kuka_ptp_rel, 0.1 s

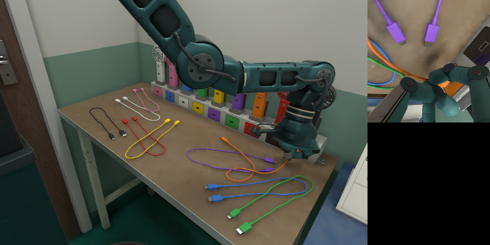R joints 39 31 58 -12 -102 -40, 466 -299 33, 38 -1 -92, 92 1 38, 15, tips 0 29 104, 8 5 133, -8 4 133. Torso joints 752. Base. Camera -111 -419 439, 64 58 -50, 68 -73 1

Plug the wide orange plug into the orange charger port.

PTP_REL {A1 0.00, A2 -0.10, A3 0.67, A4 -0.03, A5 -0.55, A6 -0.12}
GRIP(0.1)
SET_torso({t1 -8.6})
